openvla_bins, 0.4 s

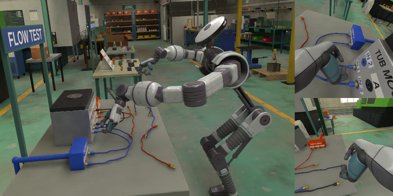R -30 -189 2321, -14 96 -26, -94 -5 33, 10, tips 24 37 133, 26 80 135, 9 54 93. L -259 180 1570, -66 72 22, -31 -52 80, 10, tips 24 -37 133, 26 -80 135, 9 -55 91. Base. Camera 667, -5 -96 -28

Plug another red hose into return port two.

128 128 128 128 128 128 22 128 128 128 128 128 128 128 128 128 159 74 141 123 164 136 22 128 128 128 128 128 128 128 128 129 128 128 128
